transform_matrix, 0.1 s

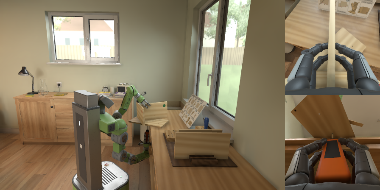R 498 -130 589, 2 -3 100, -71 -70 -1, 27, tips 19 -21 144, 18 23 145, -18 27 145, -18 -24 144. L 500 -133 900, 60 -36 -71, -51 -86 0, 7, tips 19 10 145, 18 -14 145, -18 -14 145, -18 10 145. Base. Camera -709 -1262 1362, 69 69 -20, 71 -70 1
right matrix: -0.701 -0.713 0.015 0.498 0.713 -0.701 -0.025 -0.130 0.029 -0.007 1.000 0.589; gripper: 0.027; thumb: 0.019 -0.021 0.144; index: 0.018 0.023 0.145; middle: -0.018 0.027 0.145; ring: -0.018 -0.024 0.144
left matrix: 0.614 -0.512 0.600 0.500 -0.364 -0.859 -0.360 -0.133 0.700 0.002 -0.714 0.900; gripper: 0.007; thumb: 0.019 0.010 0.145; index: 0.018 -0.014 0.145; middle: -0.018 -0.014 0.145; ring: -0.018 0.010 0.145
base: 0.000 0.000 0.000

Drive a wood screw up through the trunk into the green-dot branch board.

right matrix: -0.709 -0.705 0.008 0.498 0.705 -0.709 -0.023 -0.130 0.022 -0.011 1.000 0.603; gripper: 0.013; thumb: 0.018 0.013 0.126; index: 0.020 -0.026 0.113; middle: -0.015 -0.025 0.115; ring: -0.016 0.025 0.114
left matrix: 0.632 -0.514 0.580 0.505 -0.380 -0.858 -0.346 -0.137 0.676 -0.002 -0.737 0.883; gripper: 0.000; thumb: 0.018 -0.023 0.122; index: 0.018 0.034 0.108; middle: -0.018 0.034 0.108; ring: -0.018 -0.036 0.107
